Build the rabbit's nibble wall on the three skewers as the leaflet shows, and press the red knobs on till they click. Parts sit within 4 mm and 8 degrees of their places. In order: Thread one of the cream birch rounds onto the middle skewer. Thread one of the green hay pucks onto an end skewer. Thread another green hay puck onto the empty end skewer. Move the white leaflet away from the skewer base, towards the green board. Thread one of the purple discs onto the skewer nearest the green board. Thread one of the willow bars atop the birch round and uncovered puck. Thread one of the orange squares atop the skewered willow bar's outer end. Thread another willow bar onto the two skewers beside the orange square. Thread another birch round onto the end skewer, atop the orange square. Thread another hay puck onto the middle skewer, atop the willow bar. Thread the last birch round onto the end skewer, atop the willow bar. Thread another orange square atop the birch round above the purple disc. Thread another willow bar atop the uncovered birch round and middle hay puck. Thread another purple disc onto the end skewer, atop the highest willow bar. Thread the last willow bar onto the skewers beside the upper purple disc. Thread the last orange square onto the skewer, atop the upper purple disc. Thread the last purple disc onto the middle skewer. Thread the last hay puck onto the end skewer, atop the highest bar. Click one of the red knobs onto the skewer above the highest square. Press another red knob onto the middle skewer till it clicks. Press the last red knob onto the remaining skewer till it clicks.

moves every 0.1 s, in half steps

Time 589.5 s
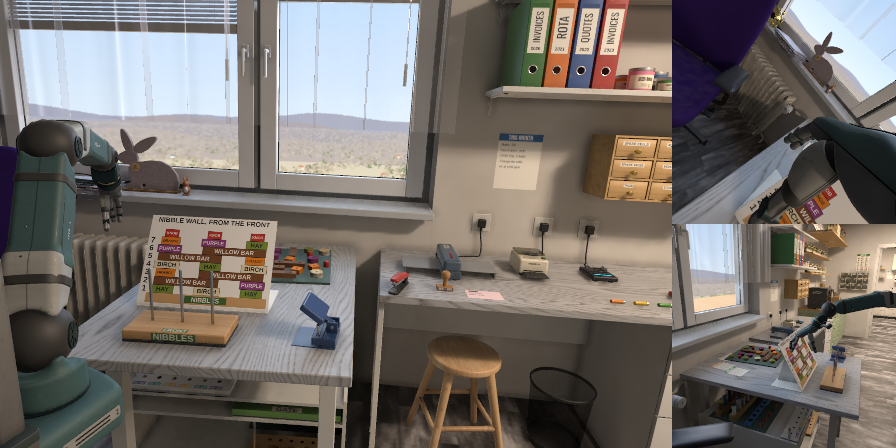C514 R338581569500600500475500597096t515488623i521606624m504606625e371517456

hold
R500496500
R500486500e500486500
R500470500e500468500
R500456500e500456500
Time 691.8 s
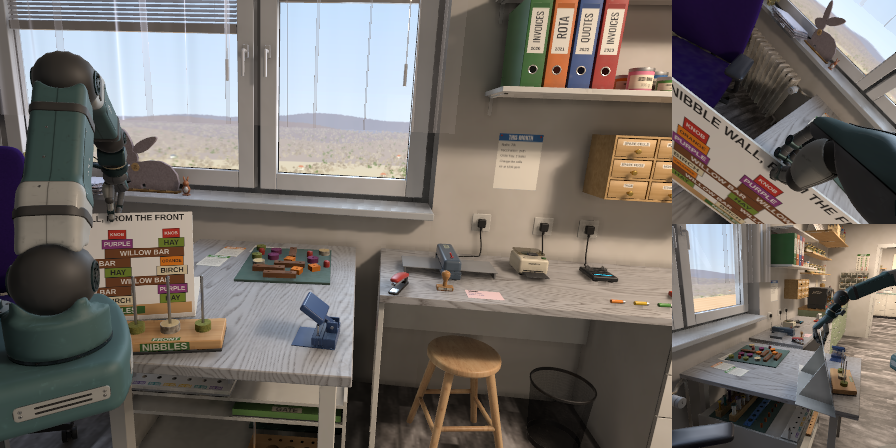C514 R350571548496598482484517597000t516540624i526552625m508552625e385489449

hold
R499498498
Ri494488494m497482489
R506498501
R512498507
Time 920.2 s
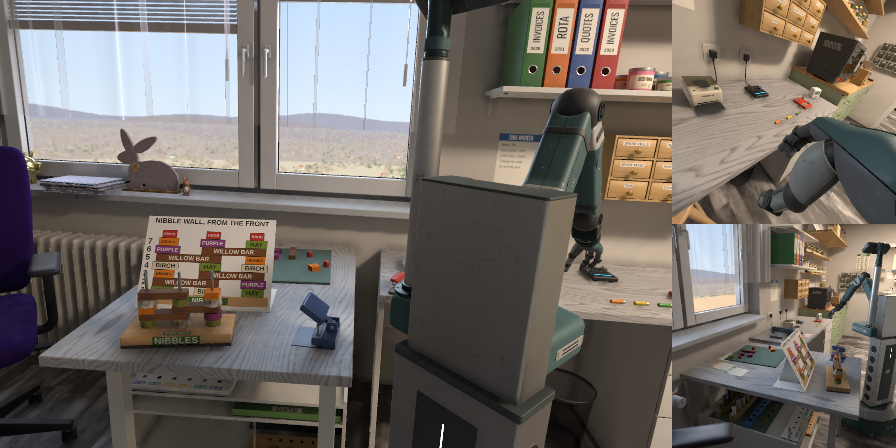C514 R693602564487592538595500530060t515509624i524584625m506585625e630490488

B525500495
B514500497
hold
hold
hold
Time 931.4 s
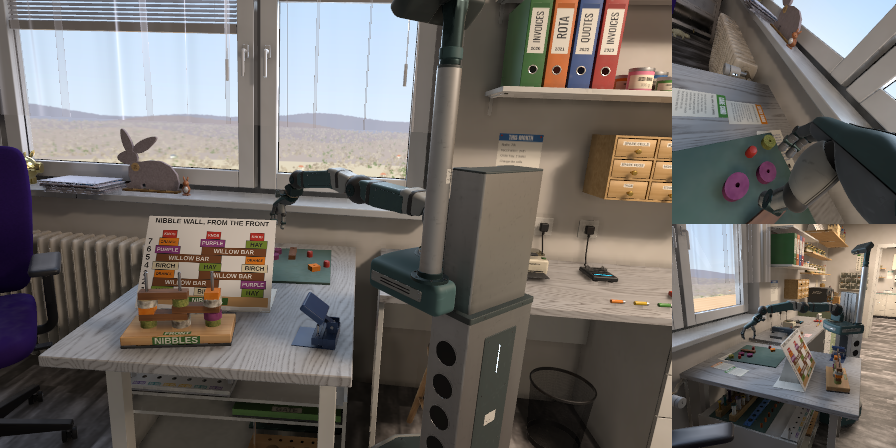C514 R448609698493600496445500584060t515509624i524584625m506585625e526555609

R499504496502494496500
hold
hold
hold
R506500494502498499500
R513504484502494496500
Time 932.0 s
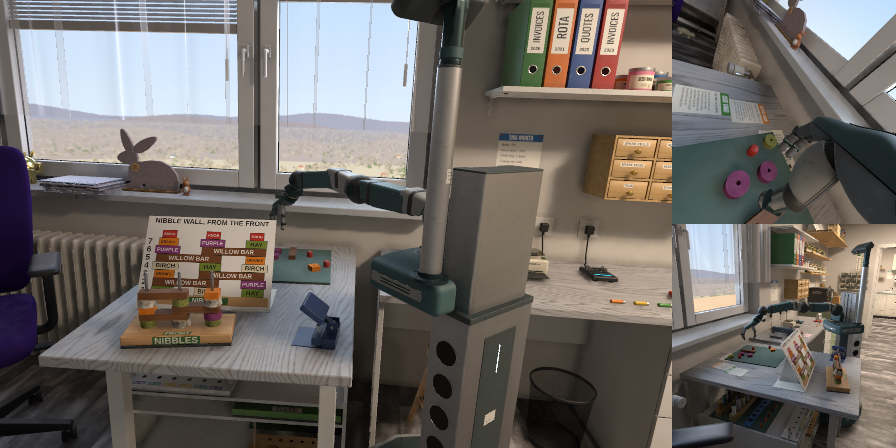C514 R448609697494600496444500583060t515509624i524584625m506585625e526552609

R511510481506486491500
R502518484511478488500
R494524492512472485500
R493522493513472487500
R493524493513472487500
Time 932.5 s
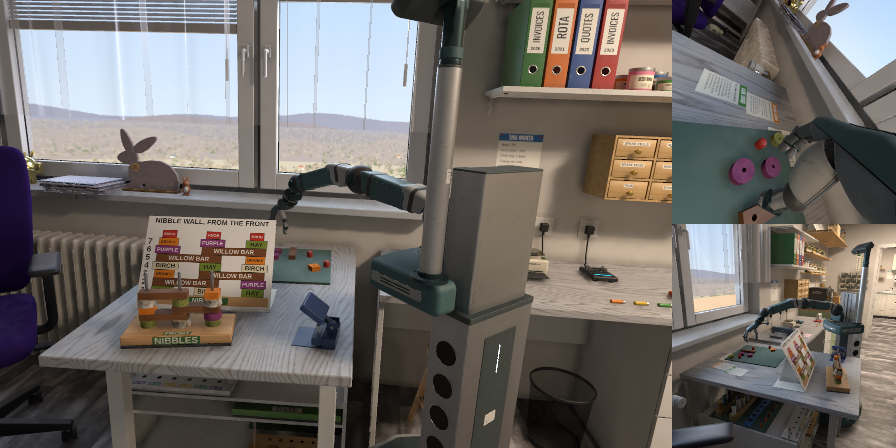C514 R449614694505600505429500570060t515509624i524584625m506585625e526546607

R491524494514474488500
R491528497515474487500
R489526498517472489500
R489526498517474489500
R487528499518474490500
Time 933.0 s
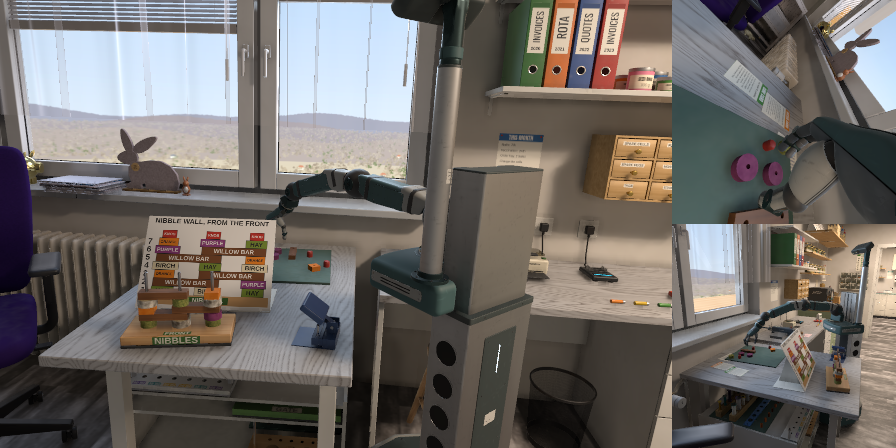C514 R447620694512597521414500551060t515509624i524584625m506585625e524550606

R487530502519474489500
R487532502520474491500
R487534499522476493500
R488536496520478494500
R492534496518482495500
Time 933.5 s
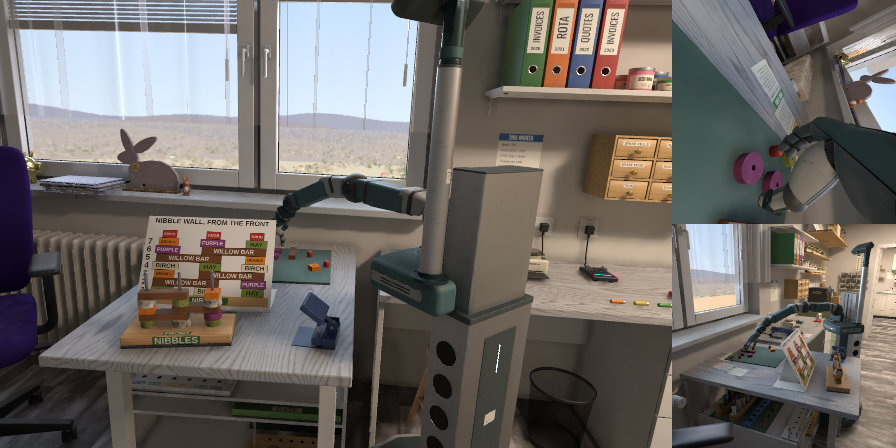C514 R443629694513591541405500531060t515509624i524584625m506585625e522553605

R497530495514486495500
R498522497511490498500
R499516498
R500510500502498499500
R500504500
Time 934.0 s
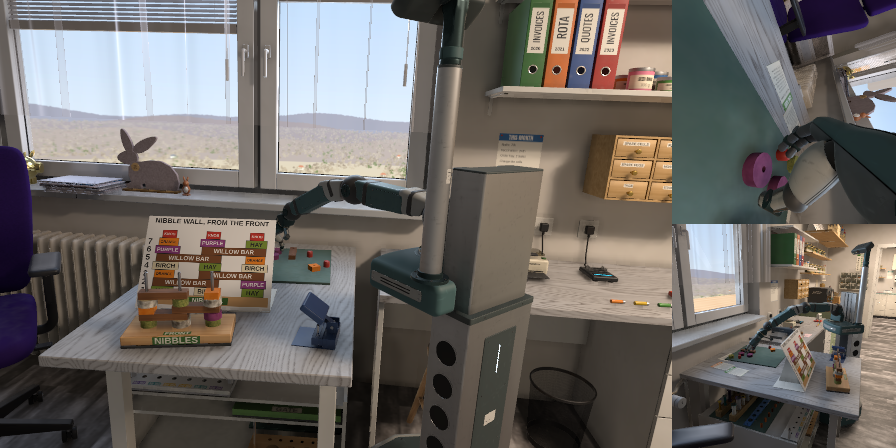C514 R443634694511587548403500524060t515509624i524584625m506585625e522555605

hold
hold
hold
R500520500t500506500i500495500m500495500
R501540502
R501542502t500506500i500495500m500495500
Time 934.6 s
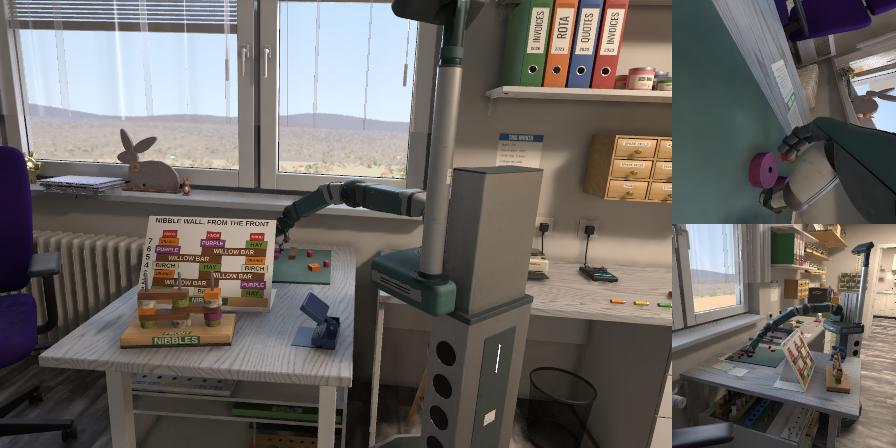C514 R443638694512587548403500523053t515513624i524580625m506581625e522558605

R501528502t500504500i500495500m500495500
R500514500t500504500i500495500m500495500
Rt500504500i500495500m500495500
Rt500504500i500495500m500495500
Rt500499500i500495500m500495500
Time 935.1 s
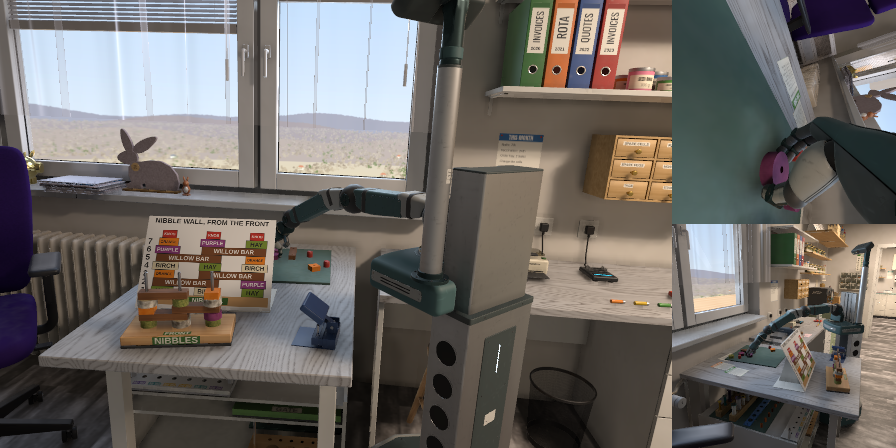C514 R443642694512587548403500523042t515517624i524575626m506574626e522562605

Rt500505499i500498499m500498499
R502500499t501513498i499495499m500496498
R502494499t501519497i499493499m500494498
R500484500m500493498
R500466500t501517497i499491499m500491498
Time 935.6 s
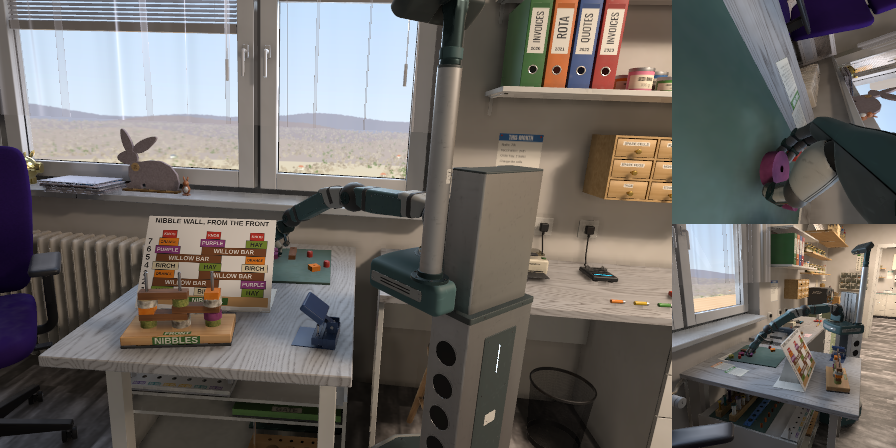C514 R443640694512587548403500523040t515519624i524575625m506574625e522561605

R501448497
R499424491i499490498
R495404486500498500500t500511498i500493499m500494498
R495392479t500512498m500493498
R495394472500496500500t501514498i499492499
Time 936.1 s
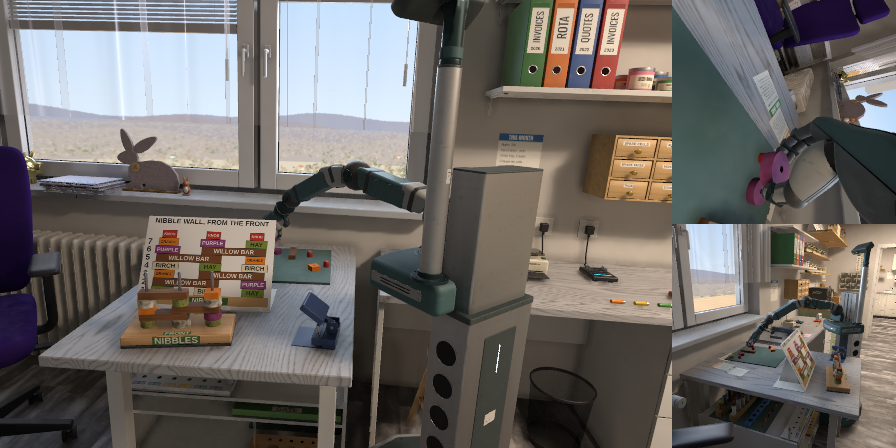C514 R442618691511587549402499522040t515518624i524574626m506573625e523542603

R491396462500496500500t501513498i499494499
R489402455499494498500t501515497i499493498
R487406446499494498500t501513498i499494499
R485412438499492498500t501515497i499493499
R484418431500492500500t501517497i499492499m500492498
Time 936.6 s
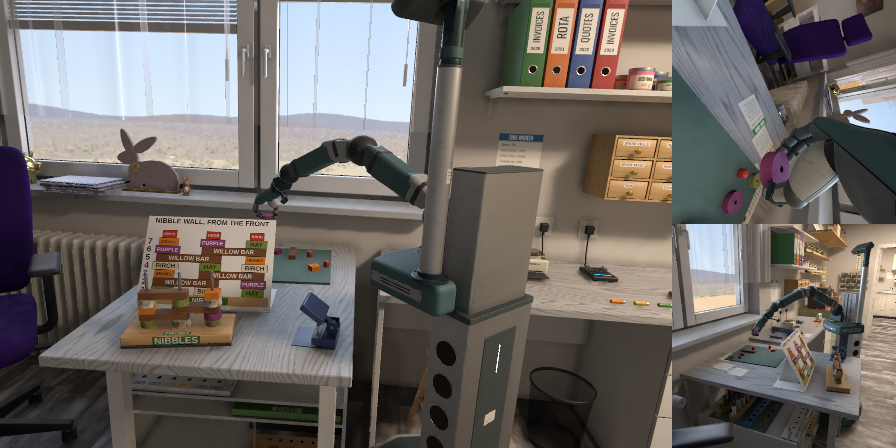C514 R439593677508587550401500516040t515519624i524574625m506573625e525521594

R483426425500490500500
R480432417499488498500
R478438411499488498500
R479446408500488500500
R477452405498486501500
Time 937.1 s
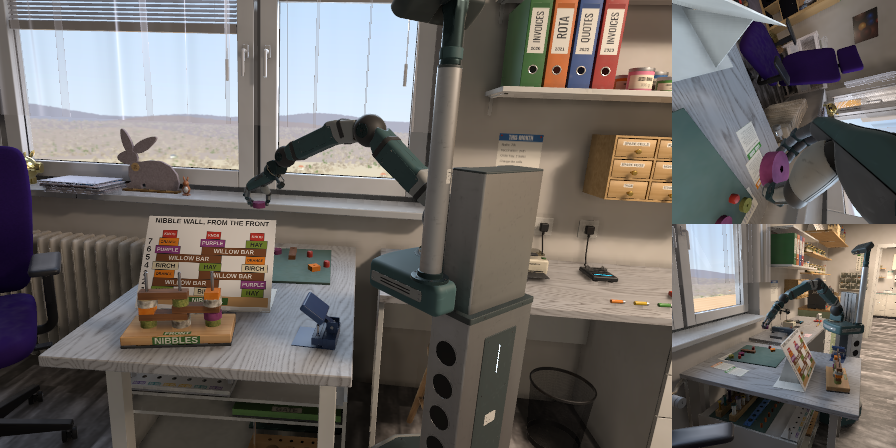C514 R433577655502586550400499505040t515519624i524574625m506574625e529506582

R474458401499486498500
R475464399499486498500
R475470399499484498500t501515497
R473474395500484500500t501517497
R470480395500484500500
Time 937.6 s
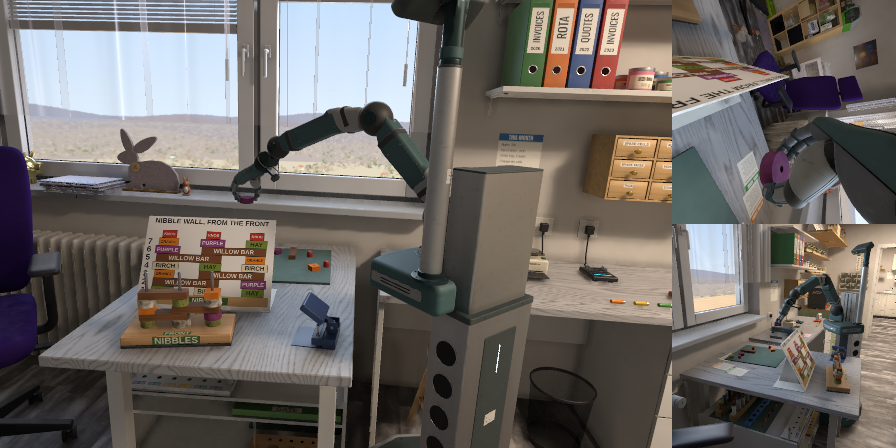C514 R426569629495586550400500491040t515519624i524574625m506574625e532497570

R469484393500484500500t501514497m500493498
R469490393499482498500t501513498i499493499
R468494392500482500500t501512498i499494499m500494499
R466500393500482500500
R464502394498482501500
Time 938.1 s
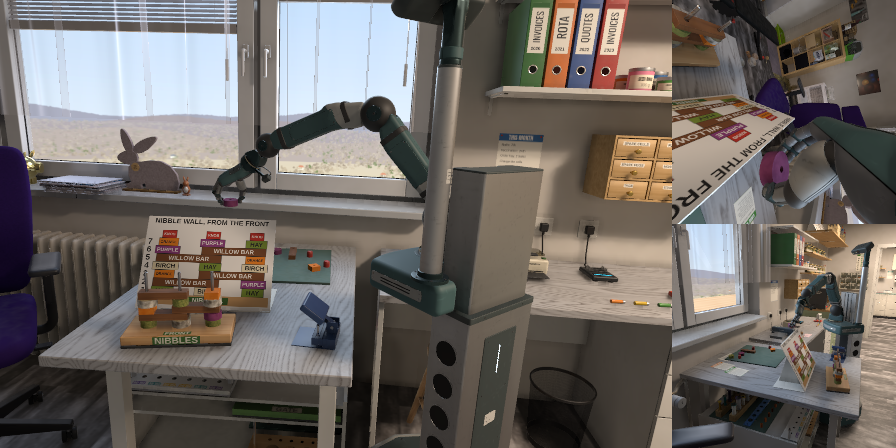C514 R418567602487586549403500475040t516519624i524574625m506574626e532494560

R463506395497482499500m500494498
R463510395500482500500
R461514396500482500500
R461516396500482500500t500512498
R459520397500482500500
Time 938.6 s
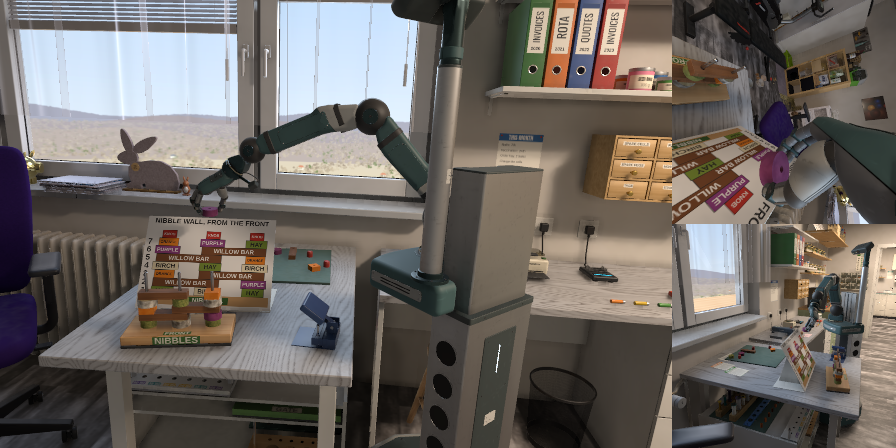C514 R408570576480587546409500459040t515518624i524574625m506574625e527496553

R459520397498484501500
R459524400498484501500
R459526400500484500500
R457530401500484500500t501514498i500493499m500493499
R457532401498484501500t501512498i500494499m500494499
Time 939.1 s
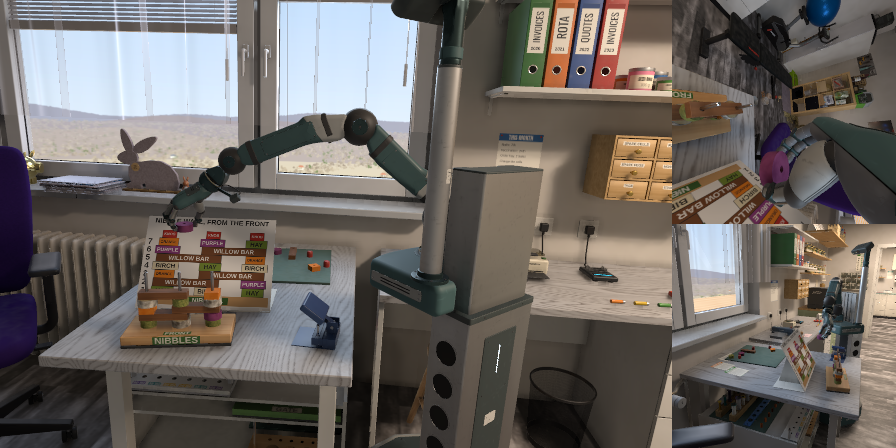C514 R396577551474587542415500447040t515519624i524574626m506574626e519503545

R458536403498486501500t501514498i499493499m500493498
R459538404500486500500t501516497i499492498m500492497
R460542406501486502500t501517496i499491498m500491497
R461546410499486503500
R469544429499490503500t501516497i499493499m500493498
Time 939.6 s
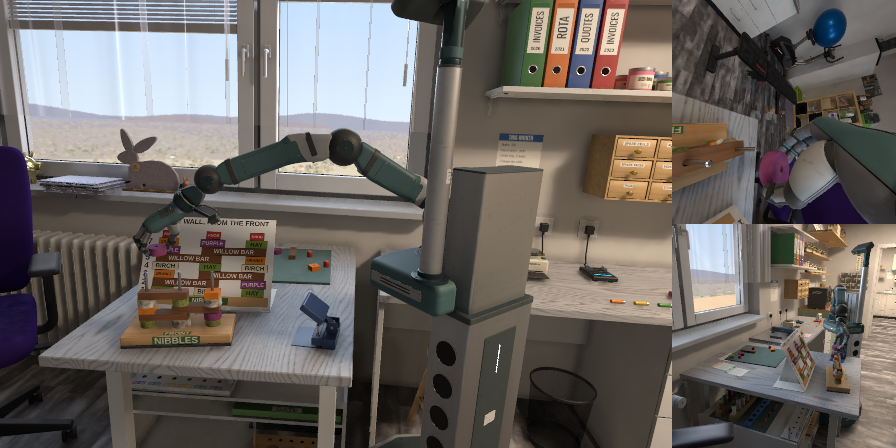C514 R386588527469587539422500437040t515519624i524574625m507573625e509516537

R479540447500494500500t501517497i499492499m499492498
R489530469500496500500
R494520485t501512498i499494499m500494499
R498510494
hold
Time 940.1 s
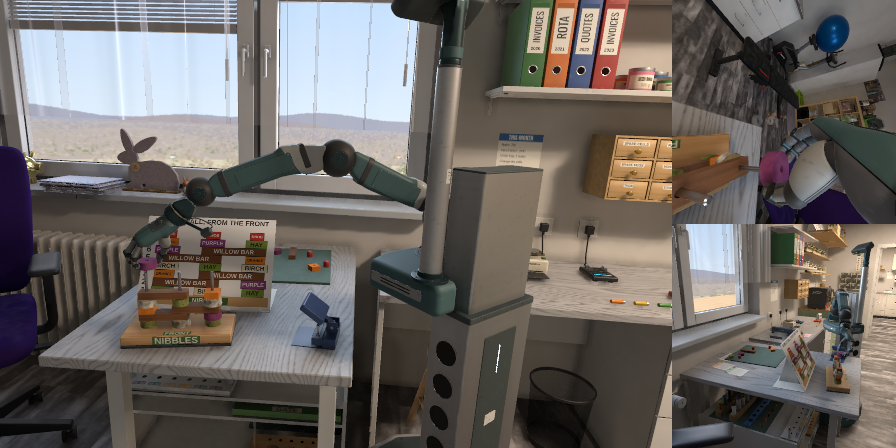C514 R383594522468587538424500435040t516519624i524574625m506574626e505523534

Rm500494498
hold
hold
R493506504496504501500
R488514508494508499500
